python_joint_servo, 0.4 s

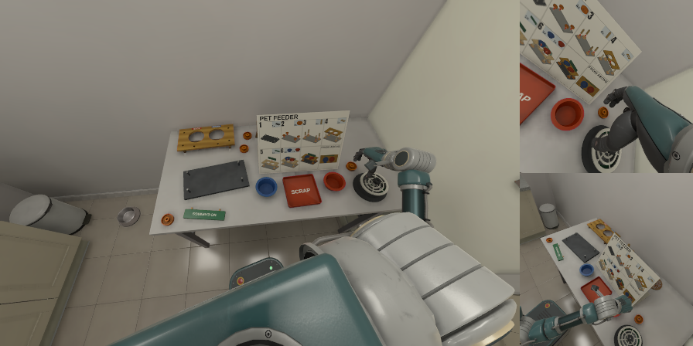R joints -22 30 48 102 46 -69 -20, 324 -551 193, -2 -5 -100, 97 -24 0, 73, tips 15 3 124, 24 90 125, 6 92 125, -10 40 66, -22 39 60. Torso joints 915. Base. Camera 113 -29 800, 47 -17 -86, -35 -94 0
arm.servo_j([-0.378, 0.516, 0.837, 1.785, 0.811, -1.212, -0.357])
arm.gripper.move(0.073)
arm.move_thumb(0.015, 0.003, 0.124)
arm.move_index(0.024, 0.090, 0.125)
arm.move_middle(0.006, 0.092, 0.125)
arm.move_ring(-0.010, 0.040, 0.066)
arm.move_little(-0.022, 0.039, 0.060)
torso.move(0.915)
base.move(0.000, 0.000, 0.000)

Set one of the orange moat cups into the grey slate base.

arm.servo_j([-0.137, 0.557, 0.702, 1.493, 0.467, -1.083, -0.137])
arm.move_thumb(0.015, 0.004, 0.124)
arm.move_middle(0.006, 0.091, 0.125)
arm.move_little(-0.021, 0.039, 0.060)
